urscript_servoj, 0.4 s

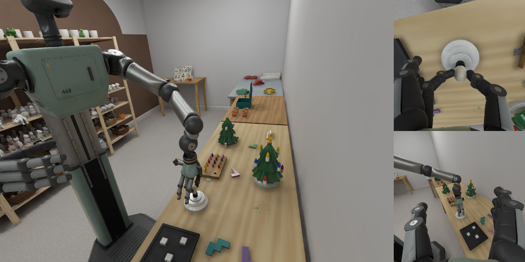R joints 21 63 -7 94 -63 50 132, 533 -281 492, 22 97 -11, 97 -23 -3, 126, tips 0 -75 145, 23 74 147, 0 74 147, -23 74 147. L joints 61 15 -77 53 -75 -24 29, 591 125 95, 0 -1 -100, 4 100 -1, 19, tips 0 21 144, 23 -78 145, 0 -15 146, -23 -80 144. Torso joints 924. Base. Camera 1010 -387 688, -53 73 -42, 83 55 -9
servoj([0.3667, 1.1078, -0.1171, 1.6411, -1.1030, 0.8715, 2.3111]) # right
rq_move(0) # right
set_thumb([0.000, -0.075, 0.145]) # right
set_index([0.023, 0.074, 0.147]) # right
set_middle([0.000, 0.074, 0.147]) # right
set_ring([-0.023, 0.074, 0.147]) # right
servoj([1.0615, 0.2683, -1.3503, 0.9262, -1.3054, -0.4231, 0.5013]) # left
rq_move(216) # left
set_thumb([0.000, 0.021, 0.144]) # left
set_index([0.023, -0.078, 0.145]) # left
set_middle([0.000, -0.015, 0.146]) # left
set_ring([-0.023, -0.080, 0.144]) # left
set_torso([0.924])
set_base([0.000, 0.000, 0.0000])

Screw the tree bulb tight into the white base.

servoj([0.3667, 1.1082, -0.1182, 1.6396, -1.1030, 0.8728, 2.3093]) # right
servoj([1.1460, 0.2747, -1.5592, 0.9654, -1.2306, -0.2668, -0.2368]) # left
rq_move(246) # left
set_thumb([0.000, 0.011, 0.141]) # left
set_middle([0.000, 0.002, 0.139]) # left
set_ring([-0.023, -0.077, 0.145]) # left
set_base([0.000, 0.000, -0.0004])
